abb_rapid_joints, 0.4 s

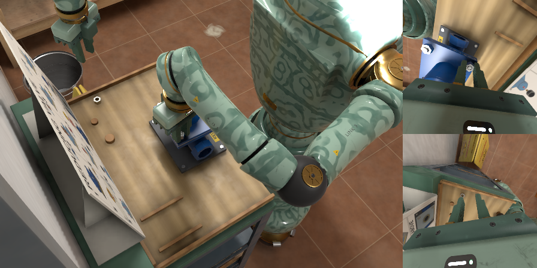R joints 124 42 -108 83 -109 110 -117, 564 -271 147, -1 -1 -100, -87 -49 1, 27. L joints 98 17 -71 95 142 -140 -129, 484 45 131, 0 0 -100, 99 17 0, 16. Torso joints 257. Base. Camera 742 456 898, -33 -42 -84, -83 55 4
T_ROB_R: MoveAbsJ [124.5,41.6,-108.1,83.2,-108.5,110.4,-116.5], vmax, fine, tool0;
T_ROB_R: g_MoveTo 26.6;
T_ROB_L: MoveAbsJ [98.3,16.5,-70.8,94.7,142.3,-139.6,-129.2], vmax, fine, tool0;
T_ROB_L: g_MoveTo 16.3;
Set_torso [256.8];
Set_base [0.0,0.0,0.0];

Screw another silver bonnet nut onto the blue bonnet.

T_ROB_R: MoveAbsJ [124.6,41.6,-108.1,83.3,-108.6,110.4,-116.5], vmax, fine, tool0;
T_ROB_L: MoveAbsJ [98.1,16.3,-70.7,94.5,142.0,-139.6,-129.4], vmax, fine, tool0;
T_ROB_L: g_MoveTo 27.3;
Set_base [0.0,-0.1,0.0];
